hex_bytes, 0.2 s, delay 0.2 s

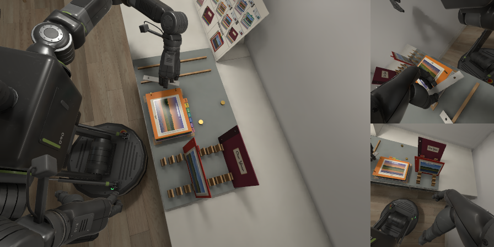R -177 488 -19, -41 88 25, 89 44 -9, 96, tips 15 -12 123, 23 106 124, 6 106 125, -10 40 66, -22 39 60. L -18 689 418, -1 100 0, 12 0 99, 16, tips 15 -31 124, 23 -62 125, 6 -63 125, -11 -42 57, -22 -42 51. Base. Camera 1592, 9 94 32, 100 -9 0

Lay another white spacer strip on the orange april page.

8008008008008008000008008008008008008008008008008008008008008008007E379B8387FA80365DFBF800800800800800800800800800800800800800800800800800800
